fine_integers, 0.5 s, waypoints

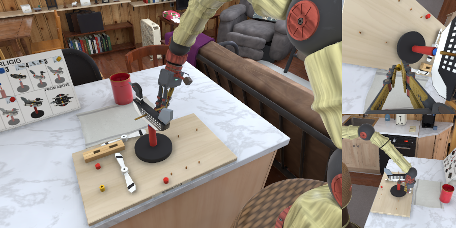R 701 -55 117, -6 37 -93, -26 89 37, 14. Base. Camera 31 328 692, 67 -43 -60, -55 -84 -2
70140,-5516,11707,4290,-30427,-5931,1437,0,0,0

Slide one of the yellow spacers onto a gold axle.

66107,-8550,17266,2745,-27452,-14240,0,-8,11,-1
